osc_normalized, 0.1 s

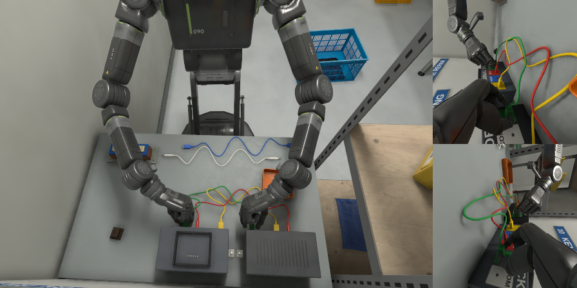R 653 -97 61, 70 11 -71, -10 99 6, 3, tips 19 38 122, 15 67 126, 6 46 63, -10 44 55, -22 42 50. L 660 121 62, 70 -9 -71, 8 100 -6, 14, tips 15 -26 125, 15 -67 126, 6 -44 74, -10 -40 66, -21 -39 59. Base. Camera 802 29 901, -46 -2 -89, 0 100 -3

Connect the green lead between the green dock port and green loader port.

[-0.011, 0.000, -0.003, -0.015, -0.013, -0.021, 0.89, -0.004, -0.022, 0.006, 0.000, 0.000, 0.000, 0.000, -0.006, 0.009, 0.000, -0.007, 0.013, 0.002, -0.006, 0.006, 0.000, 0.000, 0.000, 0.000, 0.000, 0.000, 0.71, 0.000, 0.000, 0.000, 0.000, 0.000, 0.000, 0.000, 0.000, 0.000, 0.000, 0.000, 0.000, 0.000, 0.000, 0.000, 0.000, 0.000, 0.000]
